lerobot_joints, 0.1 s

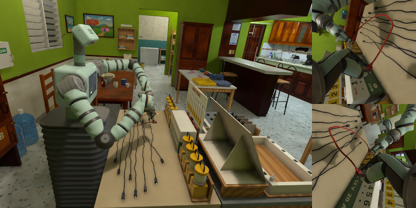R joints 35 33 -21 112 89 -95 -22, 474 -109 169, 42 0 -91, -1 100 0, 2, tips 12 29 104, 13 49 105, 6 38 52. L joints 87 55 -96 108 78 -27 -8, 489 60 150, 42 0 -91, 0 100 0, 2, tips 13 -30 105, 14 -50 105, 6 -38 52. Torso joints 302. Base. Camera 376 -1091 676, 10 92 -37, 99 -8 6
{"right_j1.pos": 35.4, "right_j2.pos": 32.7, "right_j3.pos": -20.6, "right_j4.pos": 112.3, "right_j5.pos": 88.8, "right_j6.pos": -95.5, "right_j7.pos": -21.6, "right_grip.pos": 3, "right_thumb_x.pos": 12.4, "right_thumb_y.pos": 28.6, "right_thumb_z.pos": 104.1, "right_index_x.pos": 13.2, "right_index_y.pos": 49.1, "right_index_z.pos": 105.3, "right_middle_x.pos": 5.7, "right_middle_y.pos": 38.1, "right_middle_z.pos": 52.4, "left_j1.pos": 87.4, "left_j2.pos": 54.7, "left_j3.pos": -95.9, "left_j4.pos": 107.6, "left_j5.pos": 78.0, "left_j6.pos": -27.3, "left_j7.pos": -8.2, "left_grip.pos": 2, "left_thumb_x.pos": 13.1, "left_thumb_y.pos": -29.6, "left_thumb_z.pos": 104.6, "left_index_x.pos": 13.8, "left_index_y.pos": -50.2, "left_index_z.pos": 105.3, "left_middle_x.pos": 5.6, "left_middle_y.pos": -38.0, "left_middle_z.pos": 52.2, "t1.pos": 302.2, "forward.pos": 0.0, "left.pos": 0.0, "turn_left.pos": 0.0}

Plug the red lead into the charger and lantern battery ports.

{"right_j1.pos": 37.3, "right_j2.pos": 31.4, "right_j3.pos": -20.6, "right_j4.pos": 106.9, "right_j5.pos": 88.5, "right_j6.pos": -94.1, "right_j7.pos": -25.3, "right_grip.pos": 0, "right_thumb_x.pos": 13.2, "right_thumb_y.pos": 39.1, "right_thumb_z.pos": 100.5, "right_index_x.pos": 15.0, "right_index_y.pos": 39.1, "right_index_z.pos": 101.9, "right_middle_x.pos": 5.6, "right_middle_y.pos": 37.5, "right_middle_z.pos": 52.7, "left_j1.pos": 85.3, "left_j2.pos": 48.7, "left_j3.pos": -98.2, "left_j4.pos": 95.7, "left_j5.pos": 86.9, "left_j6.pos": -22.1, "left_j7.pos": -22.3, "left_grip.pos": 0, "left_thumb_x.pos": 14.0, "left_thumb_y.pos": -39.5, "left_thumb_z.pos": 101.6, "left_index_x.pos": 14.5, "left_index_y.pos": -40.7, "left_index_z.pos": 102.0, "left_middle_x.pos": 5.6, "left_middle_y.pos": -37.5, "left_middle_z.pos": 52.5, "t1.pos": 302.2, "forward.pos": -0.1, "left.pos": 0.0, "turn_left.pos": 0.0}
